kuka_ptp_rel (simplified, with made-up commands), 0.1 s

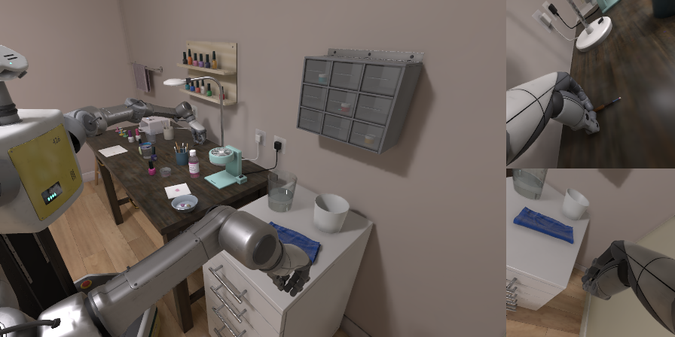R joints 58 59 -46 91 72 -63 12, 760 -310 103, 0 0 -100, 88 47 0, 0, tips 18 45 133, 25 56 136, 6 53 134, -11 56 131. L joints 19 86 -49 31 -28 71 79, 441 819 4, 0 9 -100, -84 54 5, 0, tips 19 -44 122, 19 -62 123, 7 -47 76, -11 -43 69. Torso joints 566. Camera 642 -680 603, 9 88 -46, 100 -9 3

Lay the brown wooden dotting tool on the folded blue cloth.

L: PTP_REL {A1 -0.17, A2 0.44, A3 0.15, A4 0.53, A5 0.05, A6 -0.05, A7 0.25}
L: SET_middle({middle_x 0.0, middle_y 0.4, middle_z -1.3})
L: SET_ring({ring_x 0.0, ring_y 0.3, ring_z -0.9})
